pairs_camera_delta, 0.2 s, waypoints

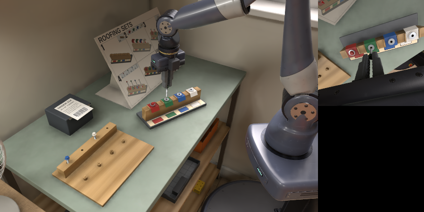R 29 -81 978, -2 78 63, 83 -33 44, 9. Base. Camera 672, 1 -79 -61

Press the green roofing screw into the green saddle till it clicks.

position x=-1 y=+5 z=+5 rotation rx=+0.5 ry=+0.0 rz=+0.0 grip=-9
